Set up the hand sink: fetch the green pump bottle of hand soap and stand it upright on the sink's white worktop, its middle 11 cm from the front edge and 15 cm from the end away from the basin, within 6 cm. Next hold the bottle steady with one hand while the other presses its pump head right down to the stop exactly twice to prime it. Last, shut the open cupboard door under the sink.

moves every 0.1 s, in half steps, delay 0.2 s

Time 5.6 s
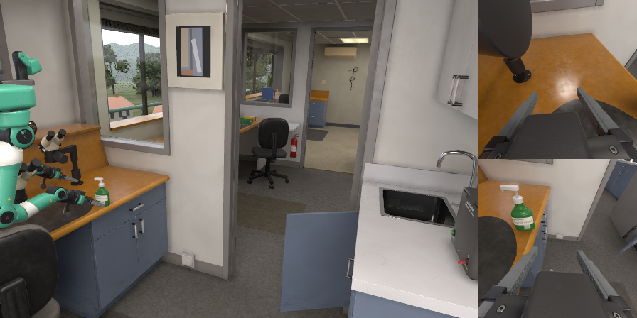C516 R319673622531554578593500462080e277639517 L245673706532554578593500463080e203640601

hold
R498492494503500497500
R491480484507498496500
R479456467517496493500
R466432450528492489500
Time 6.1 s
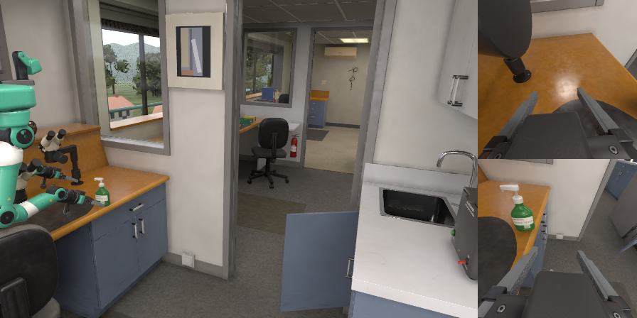C516 R319673622532553578593500462080e277639516 L245673706532554578593500463080e203640601

R454412439536490487500
R445400434542488484500
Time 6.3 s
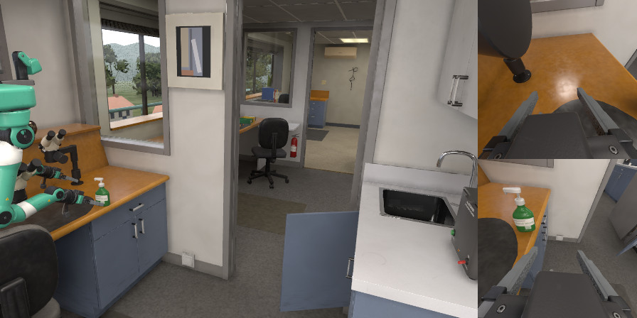C516 R317668619531548582593500464080e274636511 L245673706532554578593500462080e203640601

R448410444538490485500
R456432462529490491500e508450427
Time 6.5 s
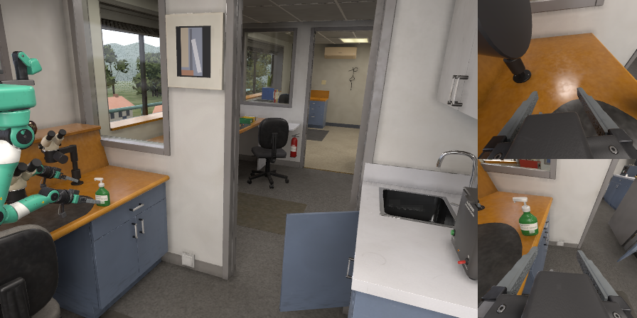C516 R313662614530538587594500467080e271632504 L245673706532554578593500462080e203640601

R463456479519492494500e536468447
R469470492513492497500e549482462
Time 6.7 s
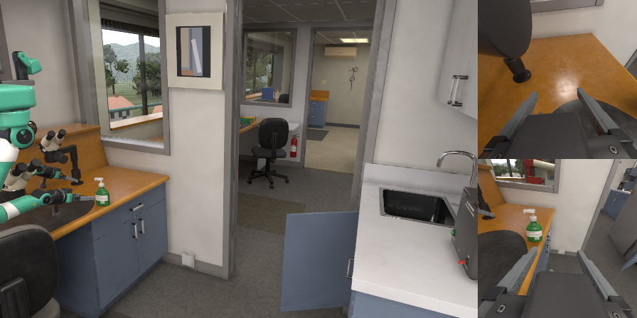C516 R310657610530531590595500469080e270627497 L245673706532554578593500462080e203640601

R479482497509494498500e543490476
Re529496488
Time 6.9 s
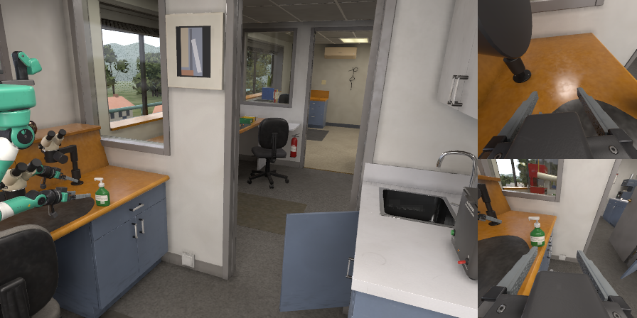C516 R308653609528527592596500470080e273625494 L245673706532554578593500462080e203640601

R496494501
hold
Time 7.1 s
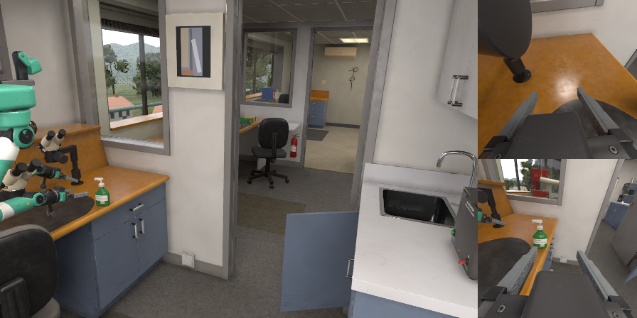C516 R306652609527525593596500472080e275625492 L245673706532554578593500462080e203640601

hold
hold
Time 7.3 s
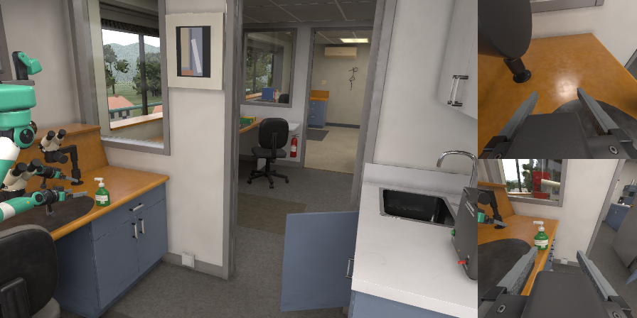C516 R306652609527524593596500472080e276625492 L245673706532554578593500463080e203640601

hold
B501499501
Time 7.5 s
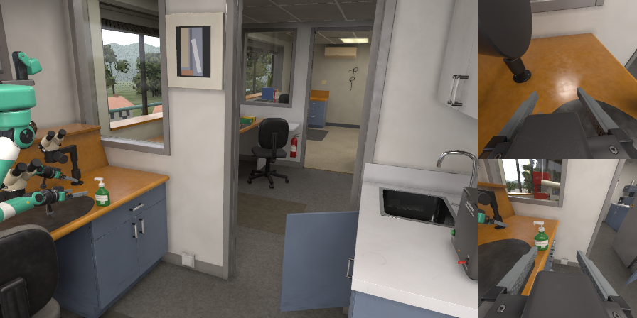C516 R306651609527524593596500472080e276625492 L245673706532554578593500463080e203640601

B503495504
B506488510
B510481516
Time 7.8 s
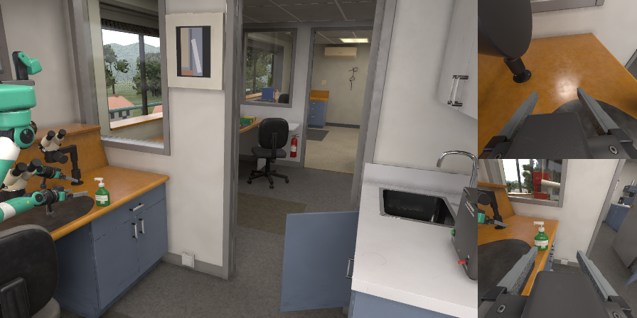C516 R306651609526524594596500473080e277625493 L245673706531554578593500463080e204640601

B514474522
B519467528
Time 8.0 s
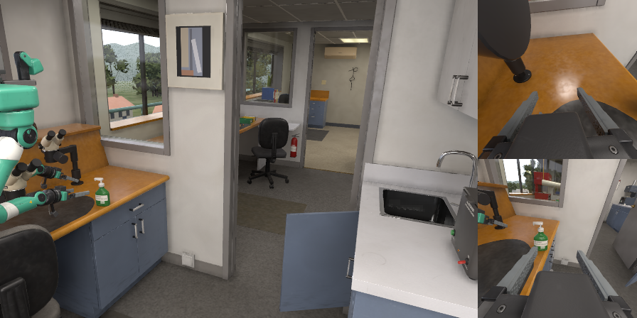C516 R309651611525524594597500475080e282625494 L246673706530554579594500465080e207640600

B523461534
B526455538
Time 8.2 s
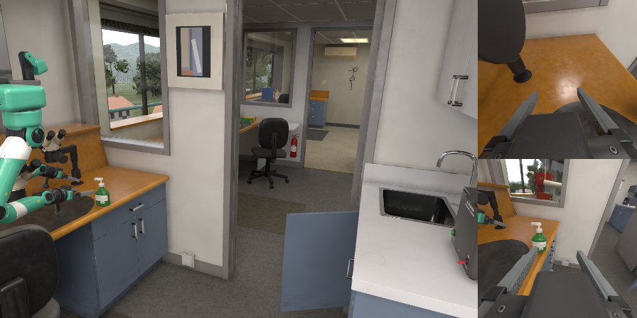C516 R316651615520524595598500479080e292625496 L249673707526554580595500469080e212640600

B528450542
B531446546
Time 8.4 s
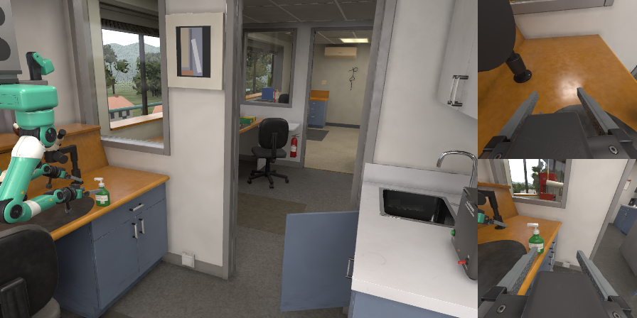C516 R324651621515524596599500485080e305625501 L251673709521554581597500475080e221640600

B534443550
B536440553
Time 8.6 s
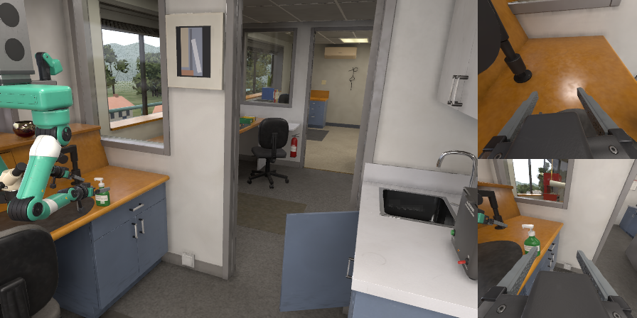C516 R330651626510524597599500490080e321625506 L253673710517554582598500480080e231640600

B538437555
B539435556
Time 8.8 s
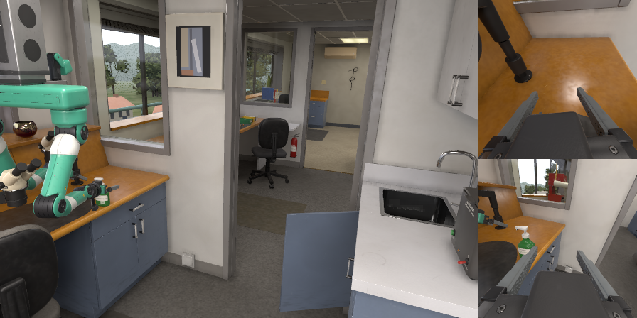C516 R339651635503524597600500497080e339625515 L256673713511554583599500487080e242640601

B539435556
B539435556
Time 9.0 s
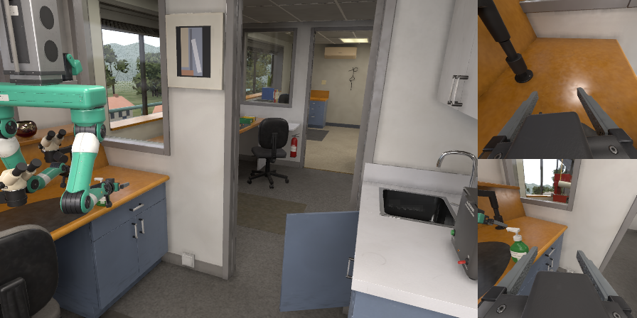C516 R350651647493524597600500507080e358625525 L260673717503554584600500497080e254640603

B538436556
B537437555
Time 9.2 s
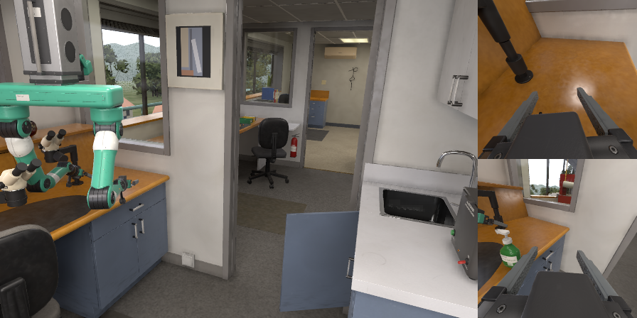C516 R358651658485524596599500515080e376625537 L263673720496554584600500505080e266640607

B536440553
B534443550
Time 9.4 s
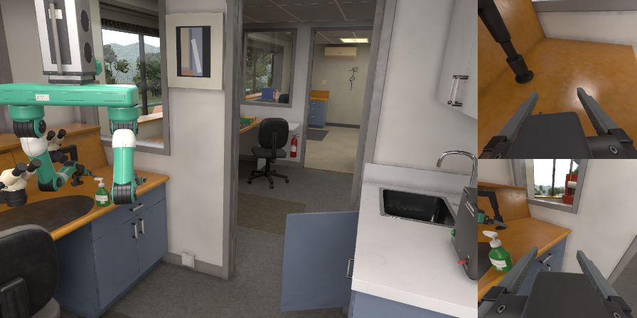C516 R365651669478524595597500523080e392625550 L265673724489554583599500513080e277640610

B531446546
B528451542
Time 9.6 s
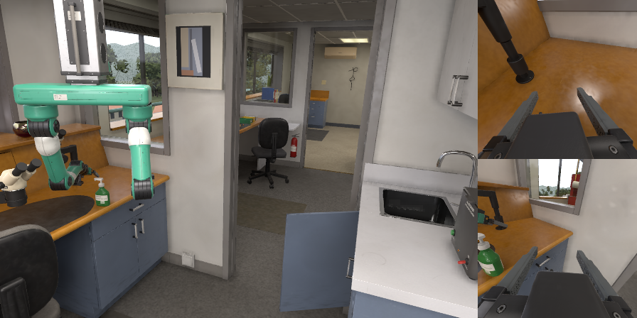C516 R369651677473524593596500528080e406625563 L266673726485554583598500518080e287640615

B525456538
B522462533
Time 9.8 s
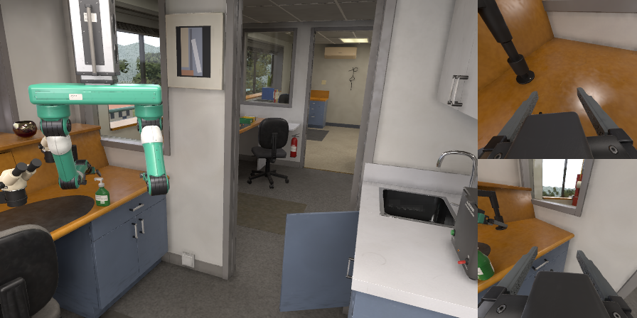C516 R374651686467524591594500534080e418625574 L268673729480554582597500524080e295640619

B518467528
B515474522
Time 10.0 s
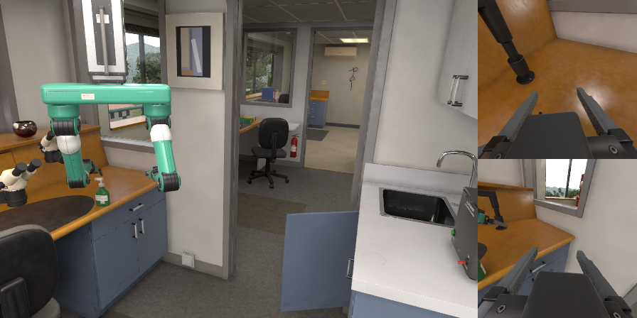C516 R377651695461524589592500540080e426625584 L269673732475554580595500530080e302640623

B511481516
B506489510
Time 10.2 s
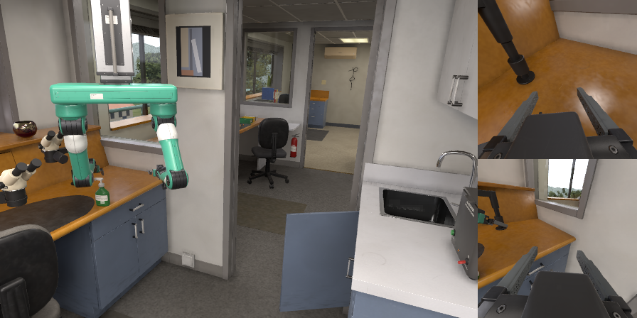C516 R379651699459524588591500542080e432625591 L270673733473554580595500532080e306640626

hold
hold
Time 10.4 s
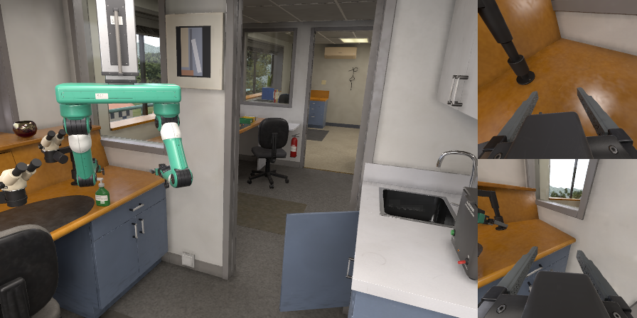C516 R380651702458524587590500544080e435625595 L270673734472554579594500534080e308640627

hold
hold
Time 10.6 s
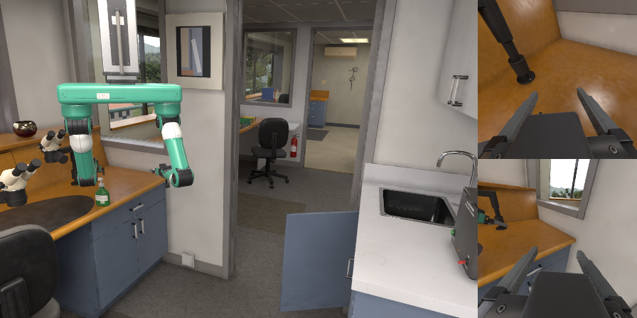C516 R379651702458524587590500544080e435625595 L270673734471554579594500534080e308640627

R499502498
R488506495499494498500e498502501
R478514490499488498500e497504503
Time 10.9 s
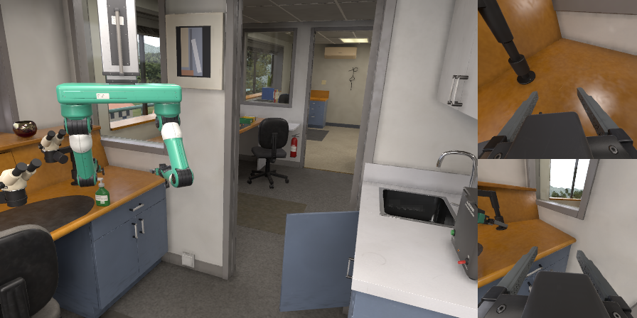C516 R379651701458524588590500543080e435625595 L270673734472554579594500534080e308640627

R463522485496482498500e493506504
R453526480496476498500e488508508
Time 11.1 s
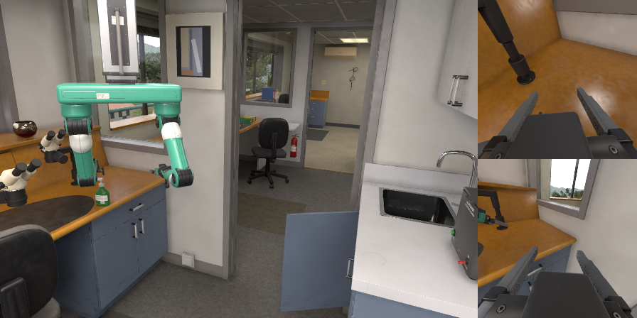C516 R378652701456524587589500545080e435625595 L270673734472554579594500534080e308640627

R445530477496472498500e484510509
R434538470495464497500e481516512
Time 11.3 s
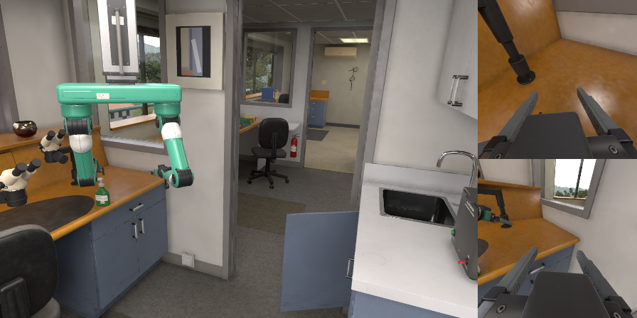C516 R375654700452525584587500550080e435625596 L270673734471554579594500534080e308640627

R419546462495456497500e480520520
R405548456496450495500
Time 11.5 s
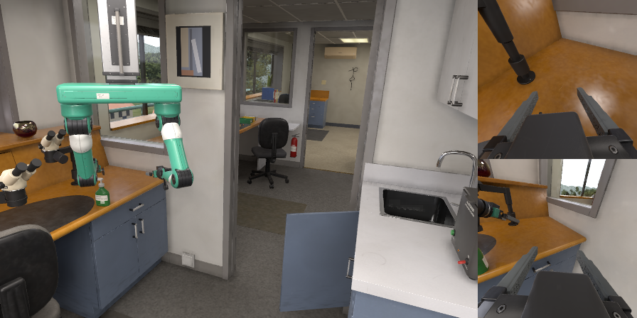C516 R371657698446527580583500556080e433626596 L270673734471554579594500534080e308640627

R397550452496446495500
R396552451495444494500
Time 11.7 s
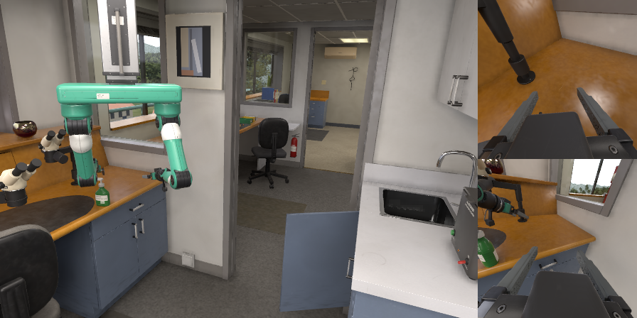C516 R365661695437529572576500565080e432628598 L270673734471554579594500534080e308640627

R397556449495444494500
R399558448493444492500
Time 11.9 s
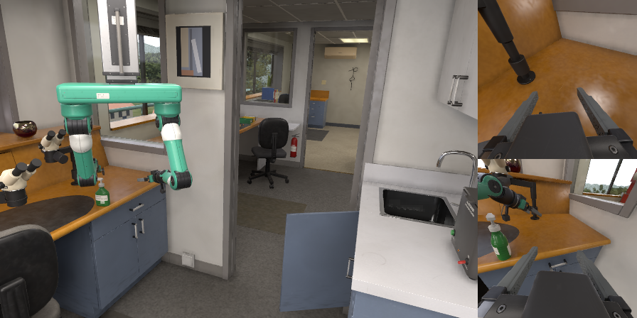C516 R355666691427531560563500577080e432630602 L270673734471554579594500534080e308640627

R400558447495444491500
R400558447495444491500
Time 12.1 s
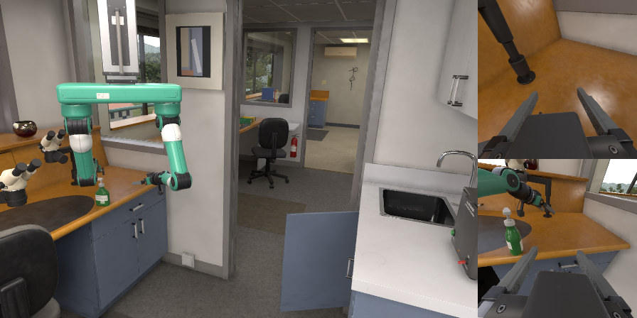C516 R350669688421532552555500584080e431633606 L270673734471554579594500534080e308640627

R403558447495444491500
R405558450495446491500
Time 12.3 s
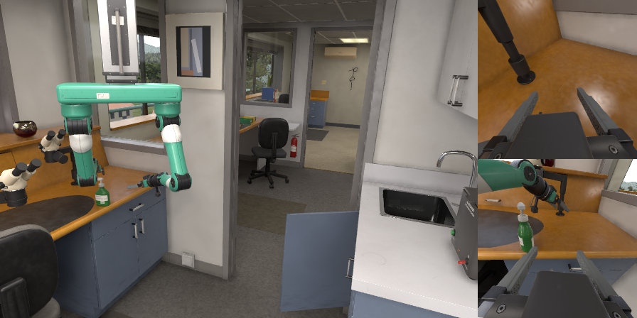C516 R340674683414535537539500592080e429636612 L270673734471554579594500534080e308640627

R411556450496448490500
R426546458498456491500
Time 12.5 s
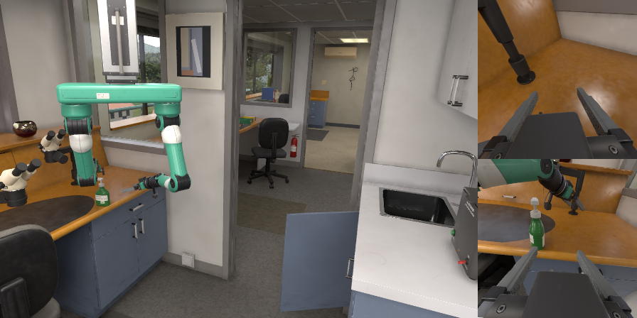C516 R335677680411537528530500596080e427639617 L270673734471554579594500534080e308640627

R445534468499466493500
R466522479499478496500
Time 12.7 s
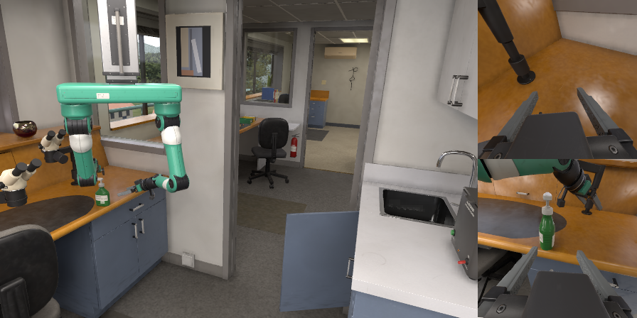C516 R328682676409539514515500599080e424641623 L270673734471554579594500534080e308640627

R481514487500486497500
R489508494
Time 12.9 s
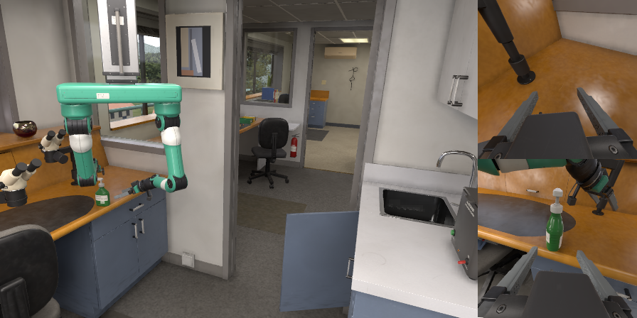C516 R325683675409540509510500599080e422642626 L270673734471554579594500534080e308640627

hold
hold
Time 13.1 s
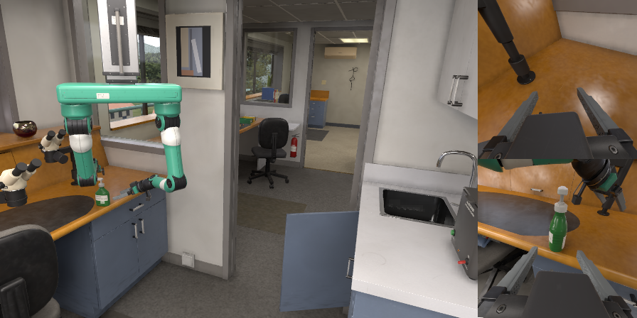C516 R324684674409540507508500600080e421642627 L270673734471554579594500534080e308640627

hold
R487502501500502500500
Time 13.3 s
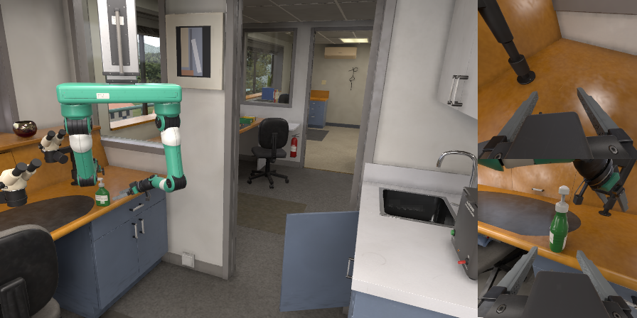C516 R324684674409540507507500600080e421642628 L270673734471554579594500534080e308640627

R470502502500504500500
R443506505500508500500
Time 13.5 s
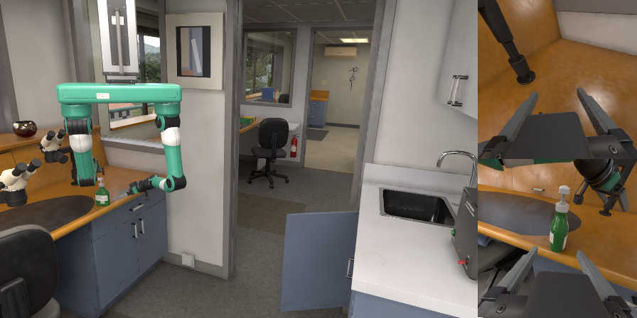C516 R323684674409541507507500600080e420642628 L270673734471554579594500534080e308640627

R420508509500508500500
R406512511500508500500
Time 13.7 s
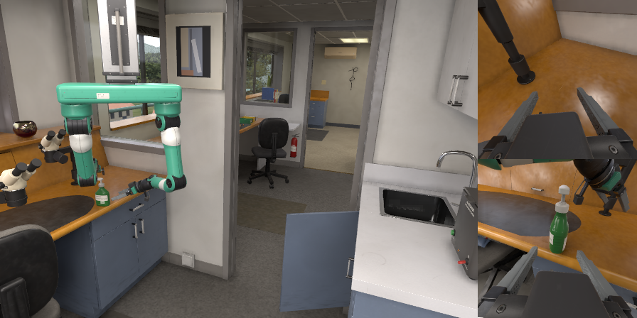C516 R321685674409541508509500600080e420643630 L270673734471554579594500534080e308640627

R400514510
R407514510
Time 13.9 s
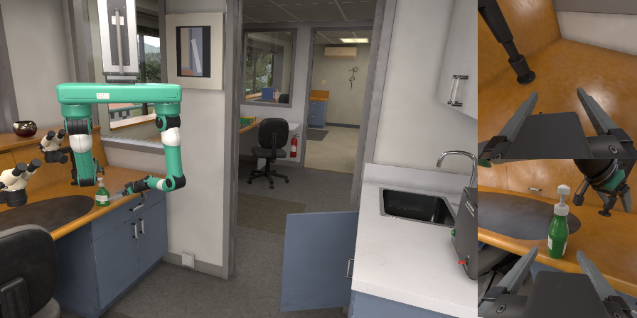C516 R312686675409541511511500599080e417643634 L270673734471554579594500534080e308640627

R420510509
R436508509
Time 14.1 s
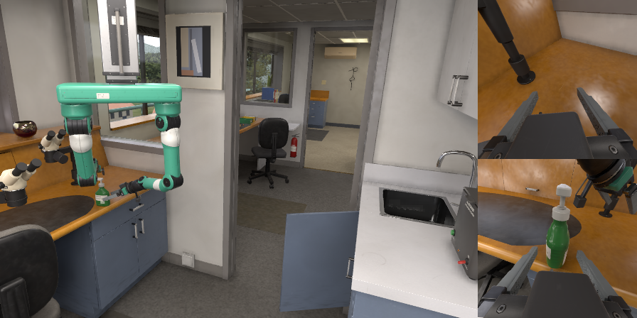C516 R305687676409540511512500599080e412644638 L270673734471554579594500534080e308640627

R450504507
R466502503
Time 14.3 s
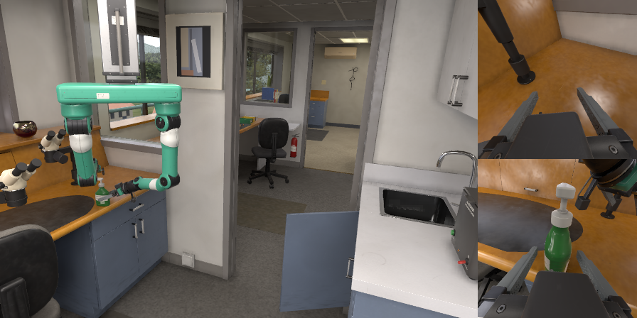C516 R301687677409540511512500599080e408644641 L270673734471554579594500534080e308640627

hold
R493502501
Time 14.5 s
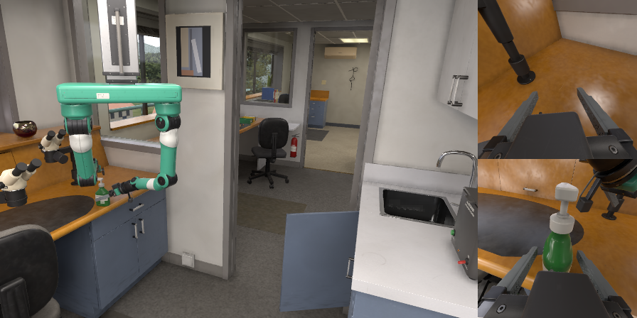C516 R297688677409540511512500599080e405644642 L270673734471554579594500534080e308640627

R497502500500500500460
R500500500500500500460
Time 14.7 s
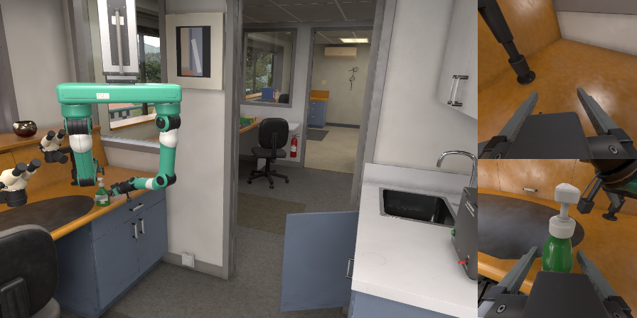C516 R297688677409541511512500599080e404644643 L270673734471554579594500534080e308640627

R500500500500500500460
hold
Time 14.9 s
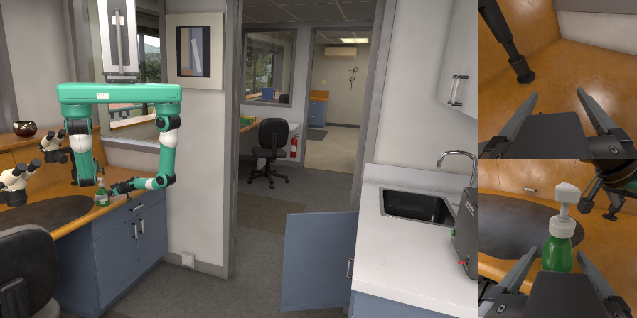C516 R297688677409541511512500599072e404644643 L270673734471554579594500534080e308640627

R500500500500500500460
R500500500500500500460
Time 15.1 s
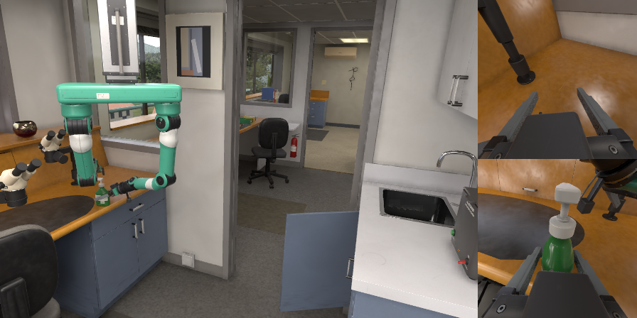C516 R297688677409541511512500599050e404644643 L270673734471554579594500534080e308640627

R500500500500500500490
R500500500500500500490
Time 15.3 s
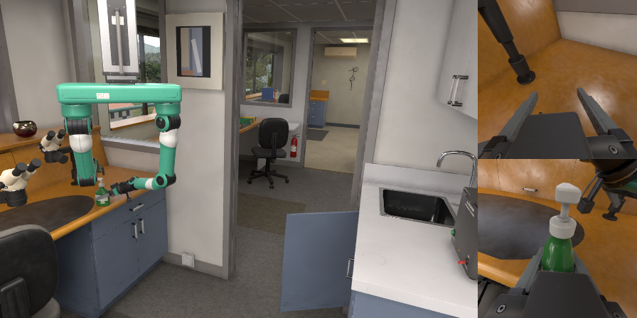C516 R297688677409541511512500599049e404644643 L270673734472554579594500534080e308640627

R500500500500500500490
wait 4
R501486502 L501494502501500502460
R504468505 L504486505503502500460
R510444520500502500500 L507472508504502502460
R518430542500506500500 L508458512507504502460
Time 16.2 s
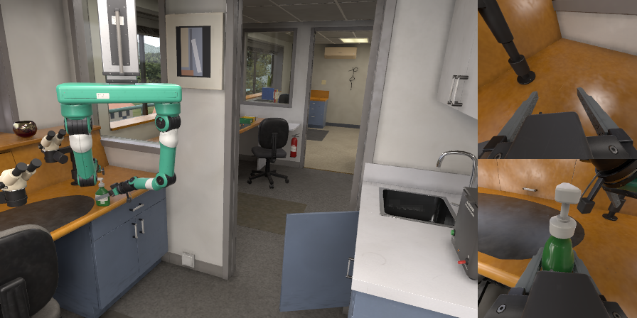C516 R297686677409541511512500599049e404644642 L270672734472553580594500533070e308640627

R528428577500512500500 L512442516511504504460
R534434606500516500500 L514430519514506504460
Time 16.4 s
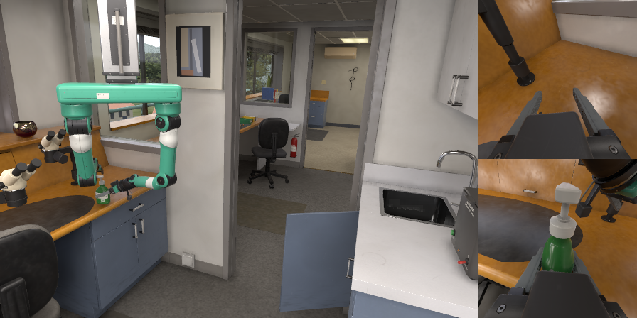C516 R298682679410541512513500599049e405644642 L271670734472552580594500533049e308640627

R536440628500520500500 L520420523515506505466
R536444638500522500500 L522414526515508505500
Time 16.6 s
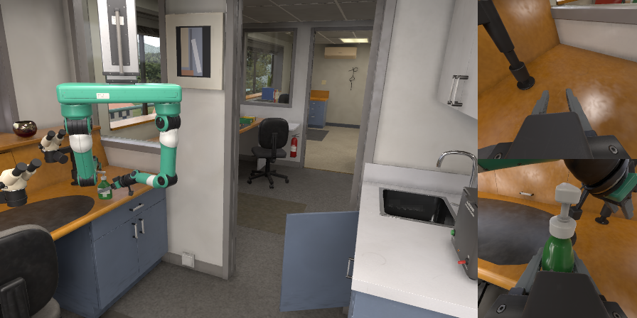C516 R300677686410541515516500599049e406644642 L272666736472550582595500532020e308640627

R535444643500524500500 L524410527518508505500
R533442644501524502500 L525408529518510505500
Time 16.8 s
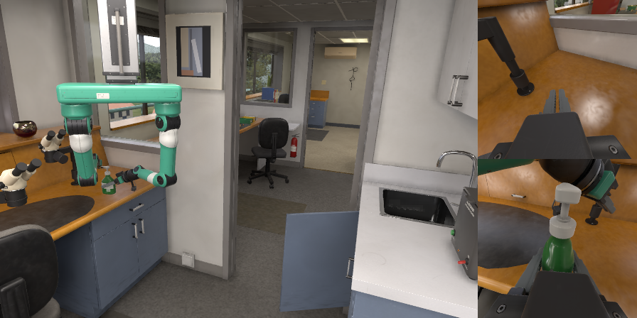C516 R303673696411541519521500598049e404643644 L273659737473546585595500530000e309640628

R533442644501526502500 L527410527518510505500
R530442644500526500500 L529410527517512504500
